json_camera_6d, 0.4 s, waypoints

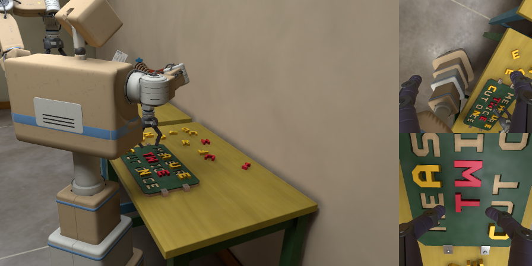R -250 57 1592, -3 94 34, -90 12 -42, 59, tips 0 -38 146, 0 37 146. L -688 -307 1539, -5 93 36, 60 -26 76, 126, tips 0 75 146, 0 -74 147. Base. Camera 701, 5 -93 -36
{"right": {"position": [-0.250, 0.057, 1.592], "rotation": [0.438, 0.320, -0.840, -0.898, 0.124, -0.422], "gripper": 0.059, "thumb": [0.000, -0.038, 0.146], "index": [0.000, 0.037, 0.146]}, "left": {"position": [-0.688, -0.307, 1.539], "rotation": [-0.800, -0.249, 0.546, 0.598, -0.259, 0.758], "gripper": 0.126, "thumb": [0.000, 0.075, 0.146], "index": [0.000, -0.074, 0.147]}, "base": [0.000, 0.000, 0.000]}

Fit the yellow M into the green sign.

{"right": {"position": [-0.250, 0.057, 1.592], "rotation": [0.438, 0.320, -0.840, -0.898, 0.124, -0.422], "gripper": 0.059, "thumb": [0.000, -0.038, 0.146], "index": [0.000, 0.038, 0.146]}, "left": {"position": [-0.688, -0.307, 1.539], "rotation": [-0.800, -0.250, 0.546, 0.598, -0.259, 0.758], "gripper": 0.126, "thumb": [0.000, 0.075, 0.146], "index": [0.000, -0.074, 0.147]}, "base": [-0.005, 0.008, -0.116]}
